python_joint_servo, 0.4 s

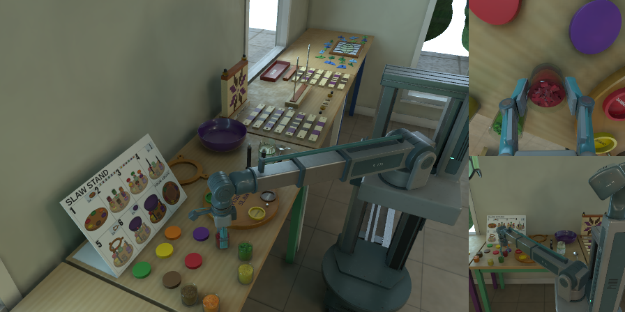R joints 44 93 149 134 0 -93 10, 588 -511 38, 0 0 -100, -81 -59 0, 49. Torso joints 530. Base. Camera 1331 -120 971, -74 -35 -58, -43 91 0
arm.servo_j([0.760, 1.631, 0.149, 0.134, 0.001, -1.631, 0.177])
arm.gripper.move(0.049)
torso.move(0.530)
base.move(0.000, 0.000, 0.000)

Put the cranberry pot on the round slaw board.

arm.servo_j([0.796, 1.673, 0.143, 0.128, 0.001, -1.672, 0.141])
arm.gripper.move(0.045)
